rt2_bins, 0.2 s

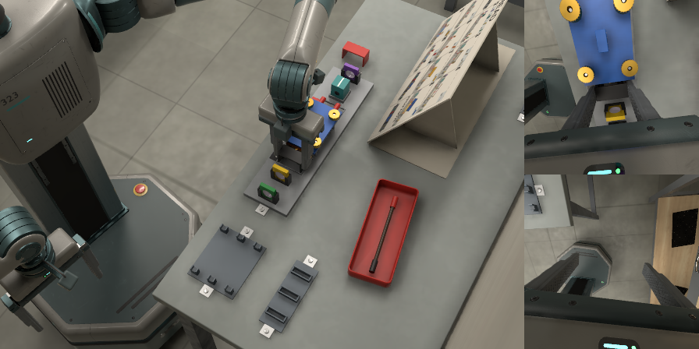R 436 -222 1025, 0 0 -100, 0 -100 0, 128. L 490 327 922, 0 0 -100, 98 21 0, 59. Base. Camera 1054 -259 2198, -39 34 -86, 72 69 -5

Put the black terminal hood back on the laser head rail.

0 128 128 128 128 128 128 0 128 128 126 128 128 128 155 128 128 128
